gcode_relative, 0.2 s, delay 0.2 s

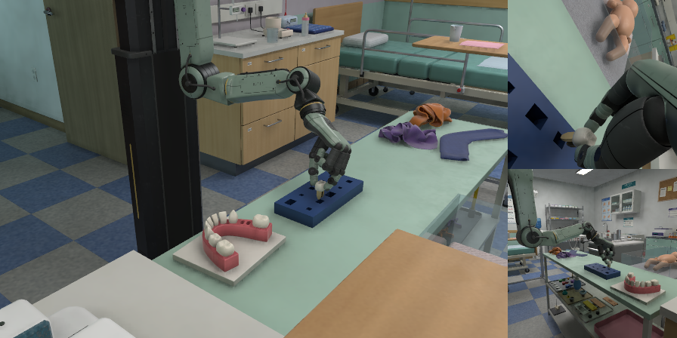R 554 1 86, 4 -44 -90, 100 8 1, 8, tips 20 36 149, 22 73 150, 8 52 79, -13 50 71. Camera 1185 -882 605, -64 65 -41, 71 70 0

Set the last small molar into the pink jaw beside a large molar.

G91 G1 X-0.1 Y0.0 Z4.8 A0.0 B0.0 C0.0 S0.0
M100 (ring) -1.0 2.0 -0.5
